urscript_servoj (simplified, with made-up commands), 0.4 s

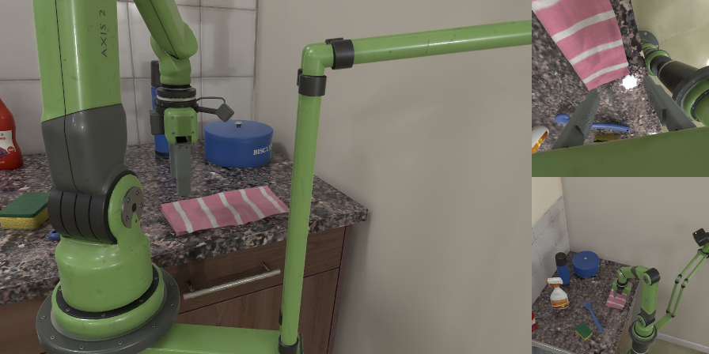R joints 7 -1 134 -14 54 45, 234 -30 1009, 0 0 -100, -92 -39 0, 73. Camera -377 -200 1279, 92 3 -38, 5 -100 5
servoj([0.1296, -0.0190, 2.3466, -0.2514, 0.9495, 0.7855])
rq_move(76)

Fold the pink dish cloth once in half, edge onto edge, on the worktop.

servoj([0.1234, -0.0260, 2.3260, -0.2610, 0.9854, 0.7794])
